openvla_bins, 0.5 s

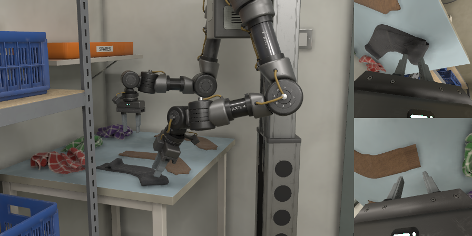R -190 46 1716, 1 98 18, -93 -6 37, 50. L -65 167 1331, -40 81 43, 18 53 -83, 30. Base. Camera 1236, -1 -98 -18

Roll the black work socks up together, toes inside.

128 128 128 128 128 128 116 124 147 131 143 128 131 69 128 128 128
